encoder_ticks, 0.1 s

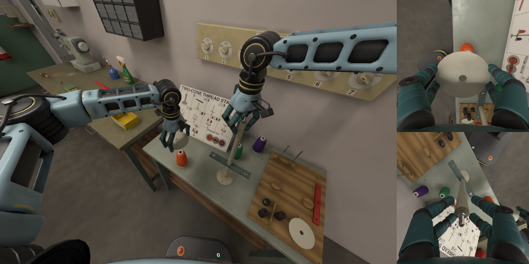R joints 134 26 -123 96 -51 78 118, 462 -101 362, 0 0 -100, -44 90 0, 28, tips 18 -22 131, 19 22 131, -19 20 130, -19 -20 131. L joints 96 36 -98 96 -86 85 29, 487 128 236, 0 0 -100, 86 -50 0, 86, tips 19 51 132, 19 -51 132, -19 -52 132, -19 51 132. Torso joints 704. Base. Camera 134 7 675, 68 5 -74, 8 -100 0
3575,2339,643,3145,1462,2931,3392,28,18,-22,131,19,22,131,-19,20,130,-19,-20,131,3139,2460,931,3145,1071,3011,2383,86,19,51,132,19,-51,132,-19,-52,132,-19,51,132,704,0,0,2048

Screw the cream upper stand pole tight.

3535,2355,704,3158,1420,2959,3044,27,18,-22,131,19,22,132,-19,21,131,-19,-21,131,3139,2460,931,3146,1071,3011,2383,71,18,36,133,21,-30,132,-17,-27,132,-17,29,132,704,0,0,2048
